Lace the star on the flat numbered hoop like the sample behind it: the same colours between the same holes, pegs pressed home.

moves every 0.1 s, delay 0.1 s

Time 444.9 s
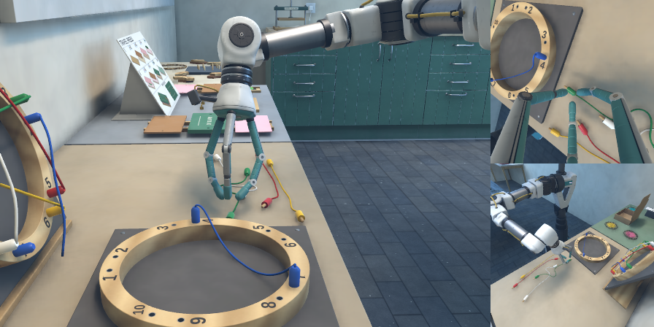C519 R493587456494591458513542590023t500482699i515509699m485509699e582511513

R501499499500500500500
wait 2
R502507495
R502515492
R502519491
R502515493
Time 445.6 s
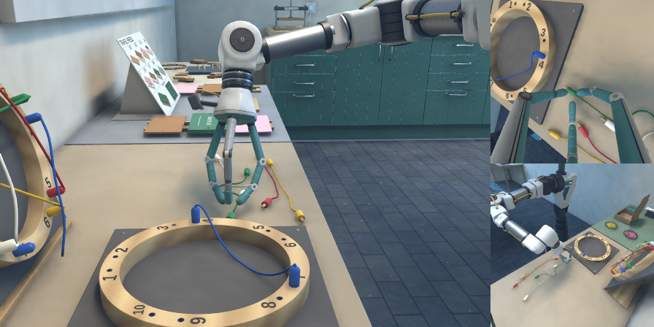C519 R493591454494591458513542590023t500482699i515509699m485509699e581512513

R502510496
R502505498
hold
hold
R501500498m499500501
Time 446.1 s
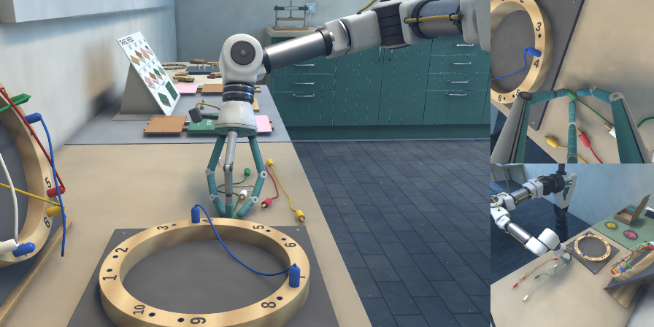C519 R494595453494591458513542590022t500482699i515508699m485509699e581513513

R500500496
R500500495
R500500495m499501501
hold
Rt500500501
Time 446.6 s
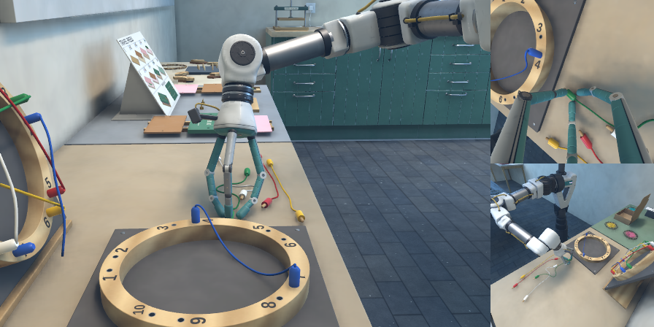C519 R493595452494591458513542590022t500482699i515508699m485508699e581513512

R501500498
Ri497498500m504498500
Rt500500499
Ri497498500m504498500
Rt500503499i500501500m501500500
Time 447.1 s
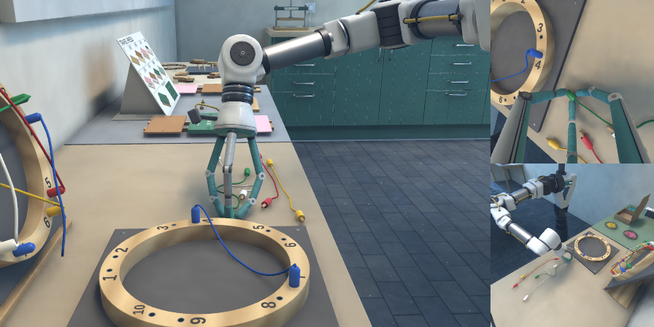C519 R493595452494591458513542590018t500481699i512507699m489506699e580513512

Rt500505499i498499499m503499499
hold
R501497499
R501493500
R501488499m503498499
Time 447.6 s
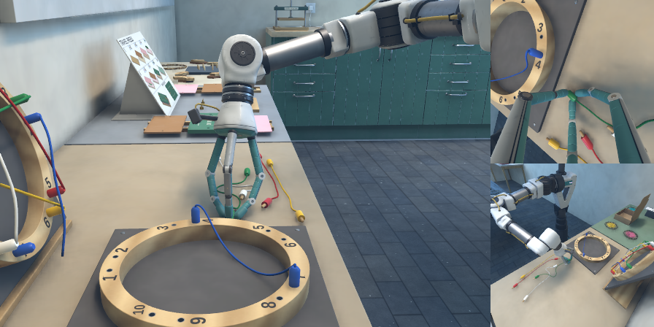C519 R493594452494591458513542590015t500484699i512507699m489506699e581513512

R501482499t500501500i497500499
R501480499t500502500i498499500m502499499
R501483499500501500500
R501490499
R501495499i498499499
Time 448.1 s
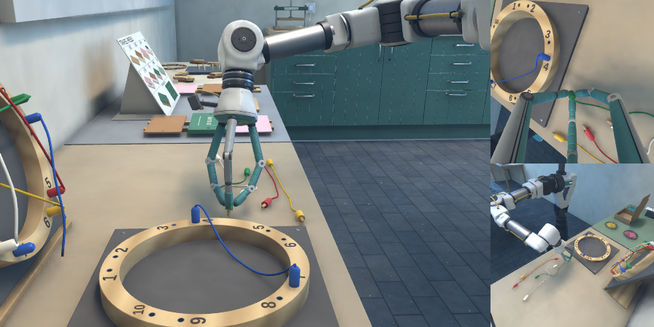C519 R493588452494591458513542590012t500486699i511507699m491505698e581512513

Ri497499499
hold
Rm502499500
hold
R498494498501500501500t500506499i494496498m507496498
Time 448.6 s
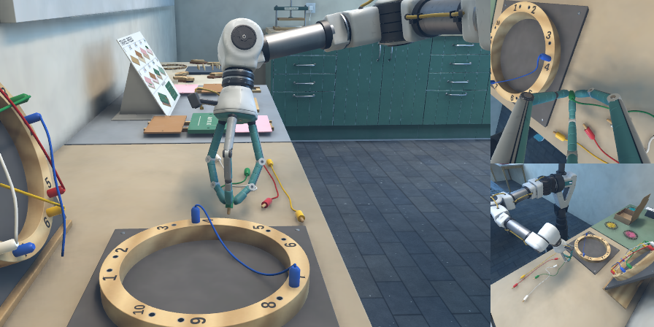C519 R493588452494591458513542590012t500486699i510507698m491505699e581511513

R494485495502501502500t500511497i487492495m513492495e498494500
R490476492506506508500t500514495i483490493m516490493
R488469489511512518500
R488465487515517526500
R488463485516520530500i485489493
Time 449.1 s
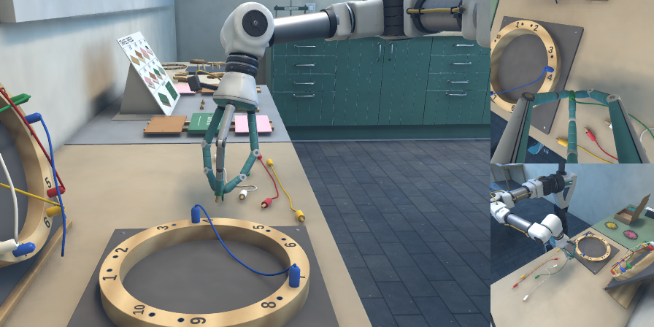C519 R488580450478592468516536592008t500488698i508507698m493505698e583509513

R485462482515521531500
R481460481512521531500
R477456478509522528500
R473451476506523523500
R468451470502522513500
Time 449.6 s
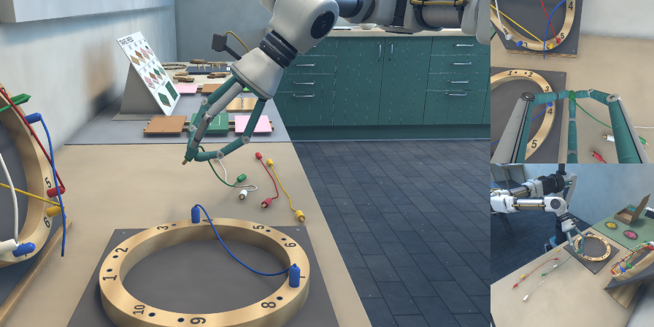C519 R477561444434575500532528590008t500488698i509507698m493505698e583506513

R466458463497522501500e421485464
R473479460493520488500
R484506464491519478500
R495528474489517471500
R501538485489516466500
